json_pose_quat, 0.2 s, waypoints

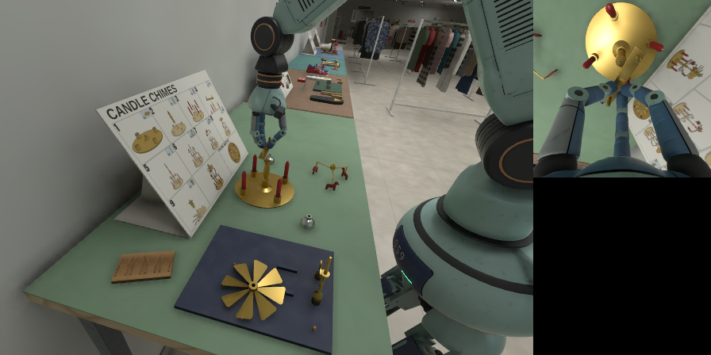R 418 -227 132, 0 0 -100, 97 -24 0, 4, tips 0 -16 146, 5 4 147, -6 4 146. Base. Camera 440 390 423, -5 -84 -55, -100 1 8
{"arm": {"position": [0.418, -0.227, 0.132], "rotation": [0.001, 0.786, 0.618, 0.000], "gripper": 0.004, "thumb": [0.000, -0.016, 0.146], "index": [0.005, 0.004, 0.147], "middle": [-0.006, 0.004, 0.146]}, "base": [0.000, 0.000, 0.000]}

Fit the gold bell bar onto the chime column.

{"arm": {"position": [0.417, -0.222, 0.131], "rotation": [-0.004, 0.786, 0.618, 0.001], "gripper": 0.000, "thumb": [0.000, -0.007, 0.142], "index": [-0.006, -0.004, 0.139], "middle": [0.006, -0.003, 0.139]}}
